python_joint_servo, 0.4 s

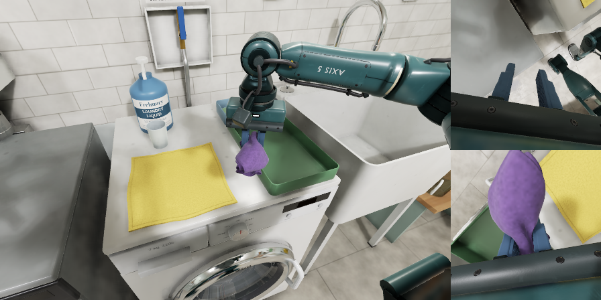R joints 99 50 -89 106 -82 96 -93, 441 -214 969, 0 0 -100, 50 87 0, 18. L joints 131 65 -121 119 -73 78 0, 402 262 995, 12 -13 -98, -76 -65 -1, 34. Torso joints 338. Base. Head -20 39. Camera 110 -29 1277, 73 -27 -63, -34 -94 0
right.servo_j([1.721, 0.872, -1.557, 1.858, -1.438, 1.670, -1.625])
right.gripper.move(0.018)
left.servo_j([2.285, 1.139, -2.108, 2.079, -1.273, 1.370, -0.002])
left.gripper.move(0.034)
torso.move(0.338)
base.move(0.000, 0.000, 0.000)
head.move(-0.351, 0.682)

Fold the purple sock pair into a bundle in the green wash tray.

right.servo_j([1.718, 0.889, -1.556, 1.803, -1.464, 1.672, -1.717])
right.gripper.move(0.009)
